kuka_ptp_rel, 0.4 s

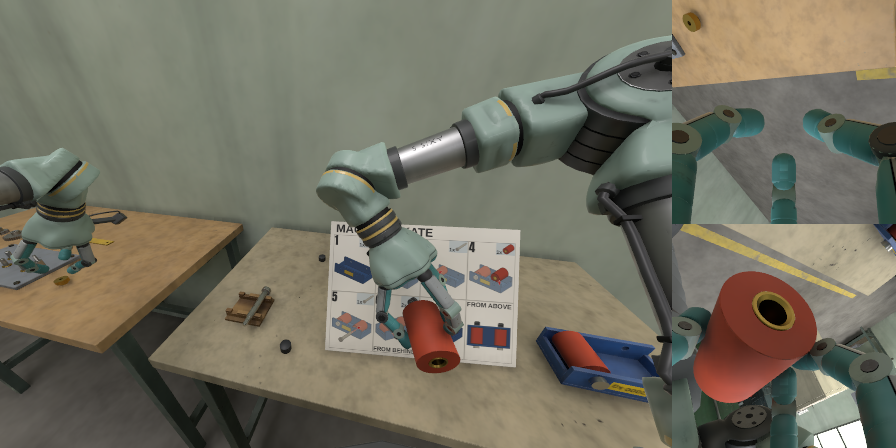R joints 133 19 -120 111 -88 135 -53, 309 -185 238, -44 -52 -73, -10 -79 61, 39, tips 0 -60 146, 10 6 144, -10 5 144. L joints 122 46 -128 68 -132 109 -118, 580 551 196, 7 53 -85, -11 -84 -53, 31, tips 0 23 146, 21 -12 146, -20 -12 146. Torso joints 312. Base. Camera 118 -7 514, 87 -11 -48, -12 -99 0

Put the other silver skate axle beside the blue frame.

R: PTP_REL {A1 -0.06, A2 -0.35, A3 0.10, A4 -0.24, A5 0.10, A6 0.09, A7 0.07}
R: GRIP(24.1)
L: PTP_REL {A1 -0.18, A2 0.14, A3 0.08, A4 -0.29, A5 0.09, A6 -0.25, A7 -0.18}
L: GRIP(31.8)
SET_base({forward -32.2, left -118.6, turn_left -4.04})
